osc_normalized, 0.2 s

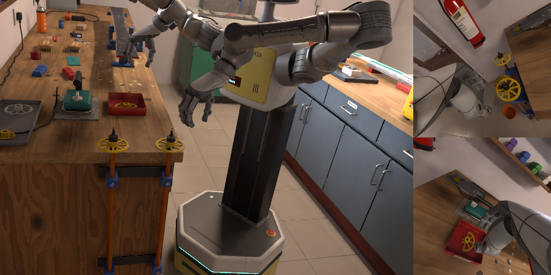R 429 -280 1056, 0 0 -100, 76 -65 -1, 40, tips 14 22 134, 24 78 136, 7 79 136, -11 79 132. L 573 134 1027, 0 0 -100, -98 21 0, 48, tips 13 -19 134, 25 -83 135, 6 -83 136, -12 -83 132. Base. Camera 1332 740 1450, -72 -53 -44, -64 76 14

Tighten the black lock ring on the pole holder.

[-0.004, 0.006, 0.003, 0.000, 0.000, 0.000, 0.24, 0.000, 0.000, 0.000, 0.000, 0.000, 0.000, 0.000, 0.000, 0.000, 0.000, 0.000, 0.000, -0.067, 0.203, 0.019, 0.000, 0.000, 0.000, 0.08, 0.000, 0.000, 0.000, 0.000, 0.000, 0.000, 0.000, 0.000, 0.000, 0.000, 0.000, 0.000, 0.000, 0.000, 0.000]
